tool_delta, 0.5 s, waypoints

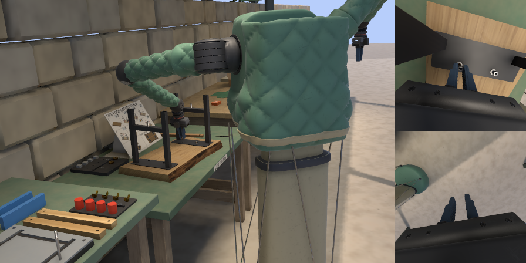R 890 270 2277, 0 100 0, 65 0 76, 22. L -132 687 2366, 9 98 17, 87 0 -50, 12. Base. Camera 1491, -2 27 96, 100 6 0

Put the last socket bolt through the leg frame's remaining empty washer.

R500499500500500500500 L496499511500500500488 B500500500
